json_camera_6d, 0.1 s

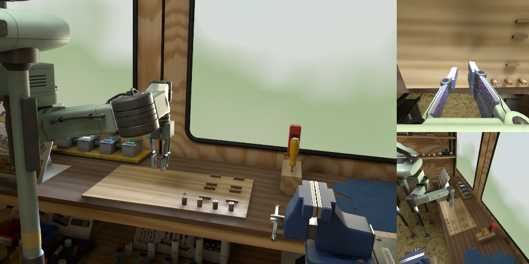R -132 106 1282, -5 97 25, 97 10 -22, 23. Base. Camera 529, 4 -97 -24
{"arm": {"position": [-0.132, 0.106, 1.282], "rotation": [0.234, -0.233, 0.944, 0.971, 0.103, -0.216], "gripper": 0.023}, "base": [0.000, 0.000, 0.000]}

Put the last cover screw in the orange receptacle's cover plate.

{"arm": {"position": [-0.098, 0.118, 1.244], "rotation": [0.234, -0.226, 0.946, 0.971, 0.101, -0.217], "gripper": 0.023}, "base": [0.000, 0.000, 0.000]}
